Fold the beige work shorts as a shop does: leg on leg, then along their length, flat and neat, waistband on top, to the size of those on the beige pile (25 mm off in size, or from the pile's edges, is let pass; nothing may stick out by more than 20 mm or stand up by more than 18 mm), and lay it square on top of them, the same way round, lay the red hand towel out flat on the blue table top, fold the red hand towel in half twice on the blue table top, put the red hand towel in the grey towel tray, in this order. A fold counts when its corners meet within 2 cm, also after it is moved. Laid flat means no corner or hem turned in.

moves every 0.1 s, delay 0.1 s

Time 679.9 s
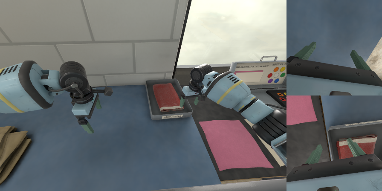C545 R565626365500600500402500482087e599576296 L447604324500600500500500400110e381548284 E496545

R509499505500505500508
R508500505500505500500
R506500504500504500500
R504500503
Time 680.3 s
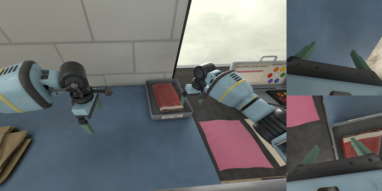C545 R568626367500600500401500489100e599575296 L447604324500600500500500400110e381548284 E496545

hold
R500500500
hold
hold
R498500501500497499500
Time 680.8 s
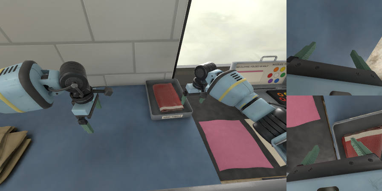C545 R569625367500600500400500491100e599575297 L447604324500600500500500400110e381548284 E496545

R497500501500493499496
R495500502501489500500
R495500502501488500493
R494500502501486499500
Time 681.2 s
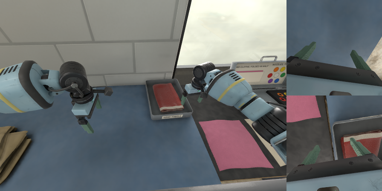C545 R568626368501600501403501477092e598575297 L447604324500600500500500400110e381548284 E496545

R494500502501485499496
R494500502501484499500e499495503
R494500502500483499496
R494500503500482499500
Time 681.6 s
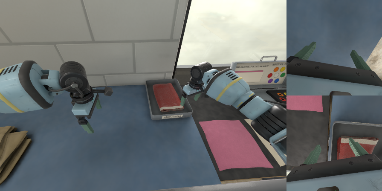C545 R565626369502600502409503458084e598574298 L447604324500600500500500400110e381548284 E496545

R494501503501482499496
R495501503501482499500
R495501502501481499496
R494501502501481499500
